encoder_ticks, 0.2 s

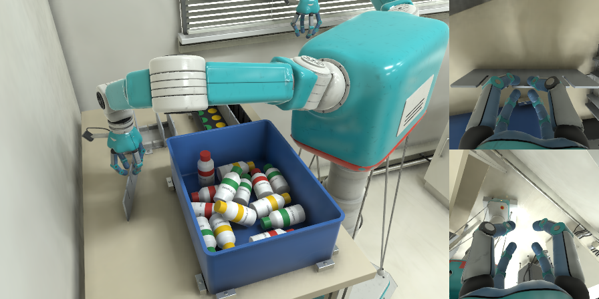R joints 79 73 -51 120 -74 103 15, 381 -275 220, -2 -2 -100, -62 -79 2, 42, tips 0 -28 123, 27 0 123, 0 28 123, -28 0 123. L joints 102 100 -122 101 -76 63 13, 377 549 75, -1 1 -100, 100 2 -1, 21, tips 0 16 123, 18 0 123, 0 -18 123, -18 0 123. Torso joints 388. Base. Camera -313 922 693, 54 -58 -60, -74 -68 -1
2947,2877,1467,3409,1203,3225,2216,42,0,-28,123,27,0,123,0,28,123,-28,0,123,3206,3191,660,3197,1188,2770,2190,21,0,16,123,18,0,123,0,-18,123,-18,0,123,388,0,0,2048

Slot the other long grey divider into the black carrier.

2947,2877,1466,3409,1202,3225,2217,42,0,-28,123,27,0,123,0,28,123,-28,0,123,3197,3187,658,3196,1187,2759,2191,12,0,11,123,13,0,123,0,-13,123,-13,0,123,388,0,0,2048
